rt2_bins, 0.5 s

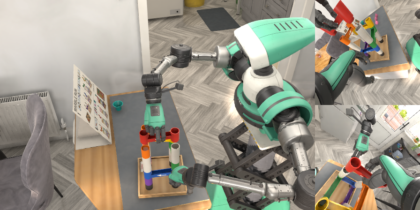R 512 128 1068, 0 0 -100, 12 99 0, 20, tips 15 29 124, 24 64 125, 6 64 125, -10 43 56, -22 41 51. L 454 284 935, 1 0 -100, -34 94 0, 46, tips 15 -16 124, 24 -77 125, 7 -77 125, -10 -40 66, -22 -39 60. Base. Camera 647 967 1942, -12 -76 -64, -98 19 -4

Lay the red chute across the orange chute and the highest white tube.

0 127 129 109 132 128 128 242 128 128 128 128 128 128 128 128 128 128 128 128 128 128 128 128 128 128 128 128 128 131 128 128 128 128 128 128 128 128 128 128 128 128 128 128 128 128 128 128
